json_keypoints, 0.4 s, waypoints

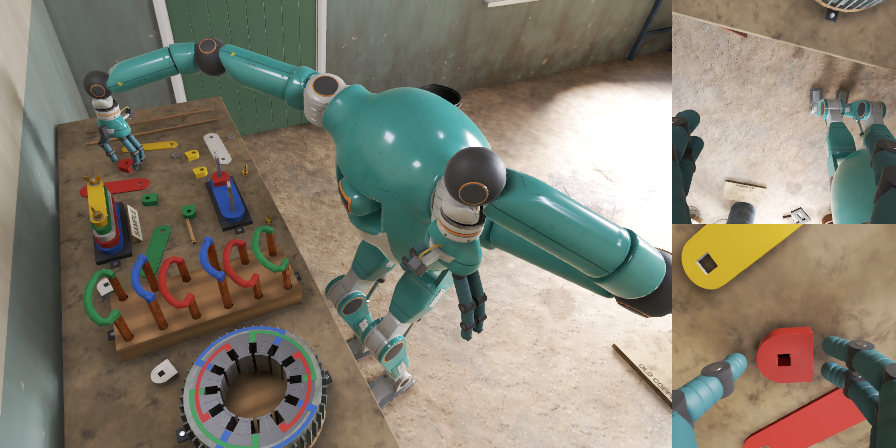R 536 -612 26, 1 2 -100, -62 79 1, 60, tips 0 -39 145, 12 38 146, -12 38 147. L 269 357 271, 0 0 -100, 0 -100 0, 126, tips 0 75 145, 12 -74 147, -12 -74 147. Base. Camera 662 615 846, -42 -58 -70, -82 56 3
{"right": {"points": [535.6, -613.6, 146.4, 560.8, -643.0, 26.0, 511.8, -580.2, 26.7], "thumb": [0.0, -38.8, 145.2], "index": [11.5, 38.0, 146.4], "middle": [-11.5, 37.9, 146.8]}, "left": {"points": [268.7, 356.9, 391.0, 268.7, 283.8, 271.1, 268.7, 429.9, 271.0], "thumb": [0.0, 75.1, 145.4], "index": [11.5, -74.1, 146.5], "middle": [-11.5, -74.1, 146.5]}, "base": [0.0, 0.0, 0.000]}

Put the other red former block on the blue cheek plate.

{"right": {"points": [535.5, -613.4, 140.7, 558.8, -640.4, 20.4, 513.6, -582.5, 21.1], "thumb": [0.0, -33.8, 145.2], "index": [11.5, 33.0, 146.4], "middle": [-11.5, 32.9, 146.8]}, "left": {"points": [268.7, 356.9, 391.1, 268.7, 283.9, 271.1, 268.7, 430.0, 271.0]}, "base": [-0.2, 0.0, 0.000]}
